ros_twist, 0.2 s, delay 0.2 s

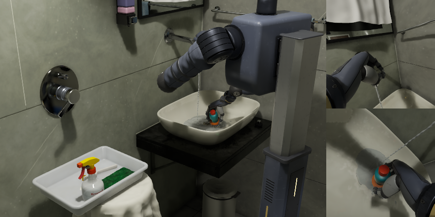R 472 -179 778, 1 0 -100, 96 28 1, 47, tips 16 15 124, 21 78 125, 3 77 126, -13 70 122, -27 72 109. L 558 -177 1168, 48 -56 -67, -81 2 -59, 0, tips 16 -38 122, 16 -56 124, 7 -45 62, -10 -43 56, -22 -42 51. Base. Camera -911 1148 1622, 75 -54 -38, -58 -81 0

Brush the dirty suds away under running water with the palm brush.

right_twist: {linear: {x: 0.089, y: -0.109, z: 0.000}, angular: {x: 0.00, y: 0.00, z: 0.00}}
right_gripper: {position: 0.032}
right_thumb: {thumb_x: 0.000, thumb_y: 0.000, thumb_z: 0.000}
right_index: {index_x: 0.000, index_y: 0.000, index_z: 0.000}
right_middle: {middle_x: 0.000, middle_y: 0.000, middle_z: 0.000}
right_ring: {ring_x: 0.000, ring_y: 0.000, ring_z: 0.000}
right_little: {little_x: 0.000, little_y: 0.000, little_z: 0.000}
left_twist: {linear: {x: 0.000, y: 0.000, z: 0.000}, angular: {x: 0.00, y: 0.00, z: 0.00}}
left_gripper: {position: 0.000}
left_thumb: {thumb_x: 0.000, thumb_y: 0.000, thumb_z: 0.000}
left_index: {index_x: 0.000, index_y: 0.000, index_z: 0.000}
left_middle: {middle_x: 0.000, middle_y: 0.000, middle_z: 0.000}
left_ring: {ring_x: 0.000, ring_y: 0.000, ring_z: 0.000}
left_little: {little_x: 0.000, little_y: 0.000, little_z: 0.000}
cmd_vel: {linear: {x: 0.000, y: 0.000}, angular: {z: 0.00}}
